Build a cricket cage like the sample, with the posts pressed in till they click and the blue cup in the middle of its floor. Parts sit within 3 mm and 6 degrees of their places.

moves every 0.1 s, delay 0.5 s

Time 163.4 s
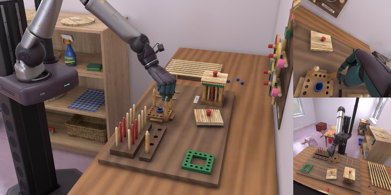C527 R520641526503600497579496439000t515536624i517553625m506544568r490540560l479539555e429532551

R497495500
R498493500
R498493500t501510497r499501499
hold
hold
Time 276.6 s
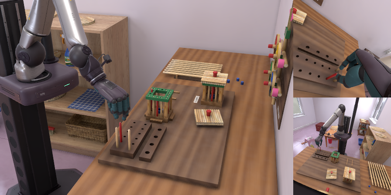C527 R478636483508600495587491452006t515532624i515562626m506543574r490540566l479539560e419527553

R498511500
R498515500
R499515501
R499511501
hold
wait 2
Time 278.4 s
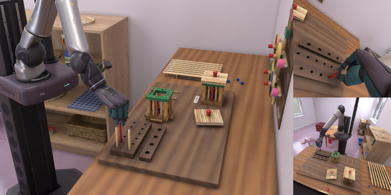C527 R477642483507600496587491451000t515536625i517555626m506543574r490540566l479539560e422529551

R504437509500495500500i501491498m500500497r500500497l501501498
R510433519500494500500m500500497l500501498
R516436529500494500500
R524448541500494500500m500500497r500501498l500501498
R530460551500494500500
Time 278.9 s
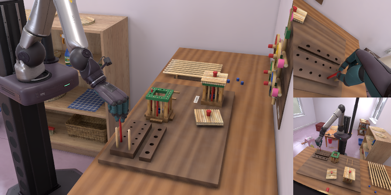C527 R478637483507600496587491452000t515537624i516555626m506544570r490540562l479539556e420528552

R535475559500493501500
R538485564500493500500m500501499r499501499
R539493566500493500500
R540497567501493500500e510505528
R540499567501493500500e517509536
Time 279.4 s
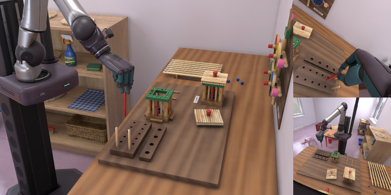C527 R484614492508600496591491459000t515537624i516555626m506544565r490540559l479540553e405521561

R540500568501493500500e519512539
R539501567500493500500e520515542
R537502565500493499500e520517541
R531506554500494499500e519515533
R523510541e516512523
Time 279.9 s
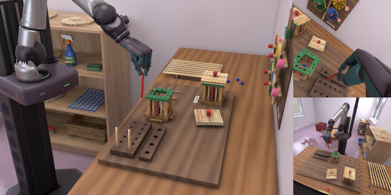C527 R499609517508600497594491467000t515537624i516555626m506545564r490541558l479541552e402521569

R514510525
hold
hold
R500500502500499500500
hold
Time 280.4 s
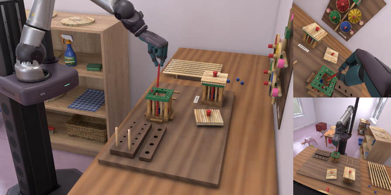C527 R514610541508600497597491476000t515537624i516555626m506545564r490541558l479541552e410527584

hold
R498501499500500496500
R497503499500500494500
R497505499500500494500
R497506499
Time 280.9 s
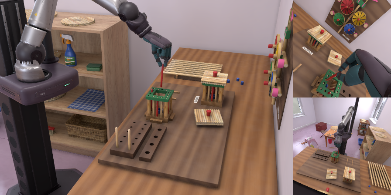C527 R517612545508600498597491477000t515537624i516555626m506545564r490541558l479541552e413529587

R498506499
R498506500
R498504499
hold
hold
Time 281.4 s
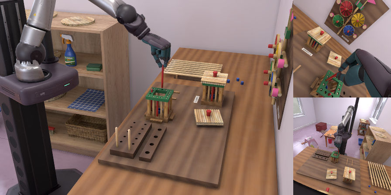C527 R516613545513599498597487477000t515537624i516555626m506545564r490541558l479541552e411527585

R499500500
Rt500507498r500501500
hold
R499501500
R499511500
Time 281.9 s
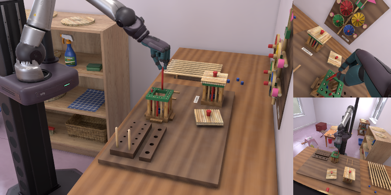C527 R516615545514599498596486478000t515537624i516555626m506545564r490541558l479541552e411527584

R499525501
R499542501
R499553500
R498550499e523503462
R498540499e520503468
R497527499e514504480
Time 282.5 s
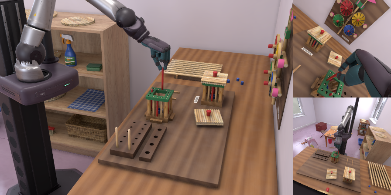C527 R516616545514599498596486478000t514536624i516555626m506545564r490542558l479541552e412527583

Re509503490
R498507500t501504499i501496498
Rt501500500i500499500
Rt500498500i500502500
Rt500495500i500503500
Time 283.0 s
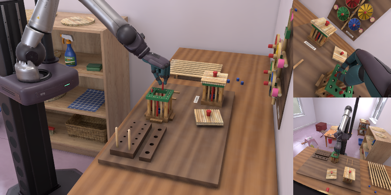C527 R517633545514599498596486478000t514536624i516555626m506545564r490542558l479541552e420528573

Rt500492500i499509499m500500502r500500502l500500502
Rt500491500i499508498m500498504r500499504l500499504
Rt500491501i499504499m500499503
Rt501491502m500498505r500500504l500500503
R498497500t501491502i500498501l500500502
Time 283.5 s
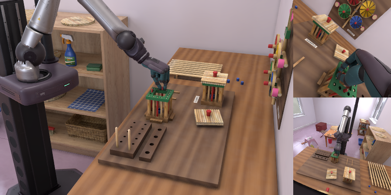C527 R516637545514599498596486477000t515536624i516556627m506545564r490542558l479541552e422529571

R498492500t501491502m500499503r500500502e495499505
R497484500t500491502m500500502r500500502l500500501e491498513
R496477499500500501500t500494501e488498524
R487474494500500502500t500503500m500501502r500500501l501500501
R474479487500500504500t500508499r500499501
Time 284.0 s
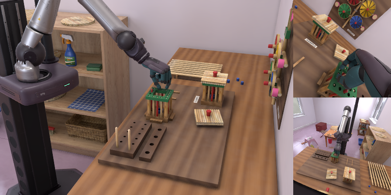C527 R517637545514599498596486477006t515532623i515564625m506543568r490541562l478540556e422529571

R467489482500500504500
R469501483500500504500m500501501l500499501
R477507488
R487507493
hold
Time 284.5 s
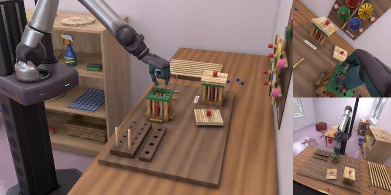C527 R516632545513599498597487478013t515524625i515562626m506542572r490541565l478540558e419528575

hold
hold
hold
R498505499
R498511498
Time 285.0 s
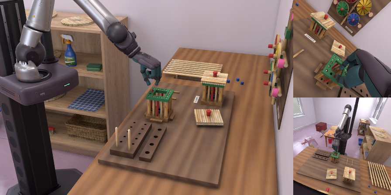C527 R506631540509600498597491478007t515531624i515562626m507543574r490540566l478539560e413525574

R498515498
R498516499
R496511500
R495506501
R494502501
R495500501
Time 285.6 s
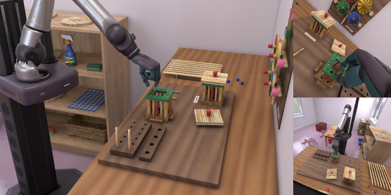C527 R505632539509600498597491478007t515531624i515562626m507543574r490540566l478539560e414525573

R495500501
hold
R496499501
hold
R499497500
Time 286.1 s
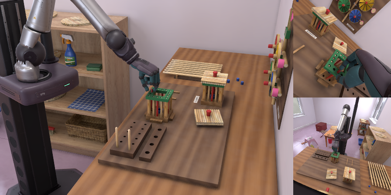C527 R505637539509600498597491478007t515531624i515562626m507543574r490540566l478539560e415525569

R502494499
R505487499
R505481500
R504483500
hold
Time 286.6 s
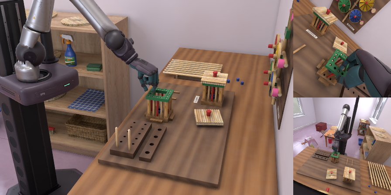C527 R503637540509600498597491478007t515531624i515562626m507543574r490540566l478539560e414525568

hold
hold
hold
hold
R494499484500503500500
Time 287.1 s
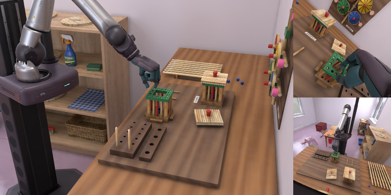C527 R505632540509600498597491478007t515531624i515562626m507543574r490540566l478539560e413525572

R489499467500505500500
R483499448500507500500
R480499437500508500500e503498476
R479499431500509500500
R478499428500509500500
R478499427500509500500
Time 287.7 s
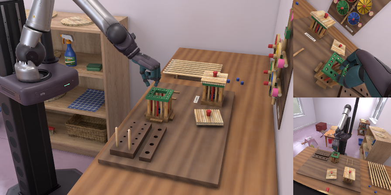C527 R505631539509600498597491478007t515531624i515562626m507543574r490540566l478539560e413525573

R477499427500509500500
R477499427500509500500
R477500427500509500500
R477502427500510500500
R478505429500510499500
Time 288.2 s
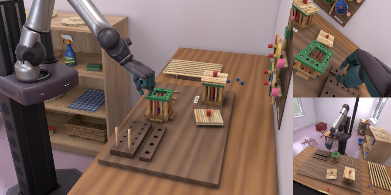C527 R499631517508600497594491467007t515531624i515562626m507543574r490540566l478539560e415525565

R481510440499508500500
R485515455499506500500
R491513473
R494508486
R497503494500501499500
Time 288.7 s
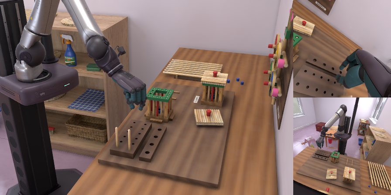C527 R491631489507600497590492456007t515531624i515562626m507543574r490540566l478539560e421528556

R498500498
hold
hold
R499505501
R499511501
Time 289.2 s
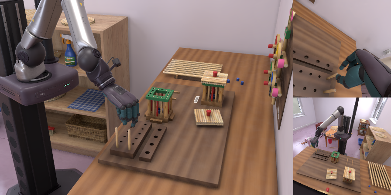C527 R486636472507600496586492450007t515531624i515562626m507543574r490540566l478539560e428532548

R499516501
R499516500
R499511500
hold
R498502500
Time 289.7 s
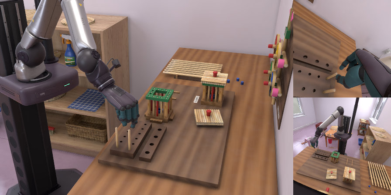C527 R486637471508600496586491449007t515531624i515562626m507543574r490540566l478539560e428532547

hold
hold
Rt500504500i501493500
hold
Rt500504500i501493499
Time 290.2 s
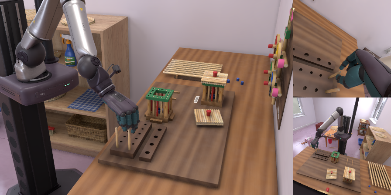C527 R486641471508600496586491449007t515531624i515562626m507543574r490540566l478539560e430534545

Rt500504500i501494499
Rt499500500i500496500
Rt500504498i500495498m500500499r500500499l501500499
R499497500t501507498i501493497m500500497r500500497l501500497
R499486500
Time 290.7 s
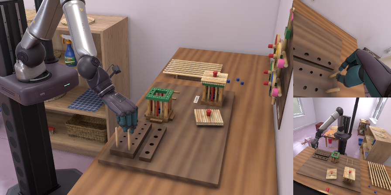C527 R485642471508600496586491449001t515534624i516556626m507543574r490540566l478539560e430534545

R500472501t501508498i501493498m500500497r500500497l501500497
R500454503500498500500m500500497r500500497
R501441507500495500500m500500497r500500497l500500498
R503436517500493500500m500500497r500500497l500500498
R506437528500493500500
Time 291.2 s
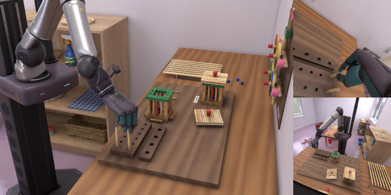C527 R485641471508600496586491449000t515535624i516553625m507544572r490540564l479539558e430534545

R510446542500493500500m500500497r500501498l500501498
R513457553500492500500
R515471561500492501500
R517482566500492501500m500501499r499501499l500501499
R518490569500492500500
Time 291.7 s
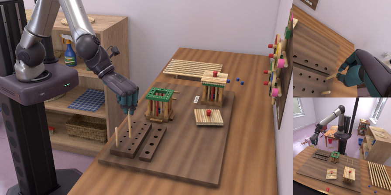C527 R487623474508600496588491453000t515535624i516554626m507544567r490540560l479539554e423529552

R518496571501492500500
R518498571501492500500
R518500571501492500500
R518501571500492500500
R517503568500492500500e494502524
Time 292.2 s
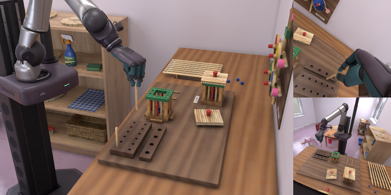C527 R492610492508600496592491462000t515535624i516554626m507544565r490541558l479540552e410523563

R514507557500494500500e501505525
R510510542500495500500e505505521
R506509525
hold
hold
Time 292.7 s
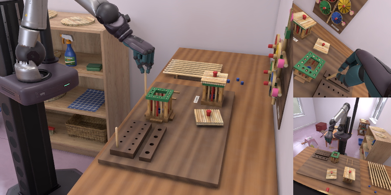C527 R500609522508600497596491472000t515535624i516554626m507545564r490541557l478541552e402521571

hold
hold
hold
R499504499
R500508499
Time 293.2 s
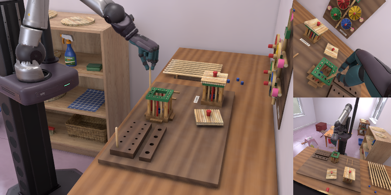C527 R504612536508600498597492477000t515535624i516554626m507545564r490541557l478541552e403523578

R500510499
R499509499
hold
hold
hold
hold
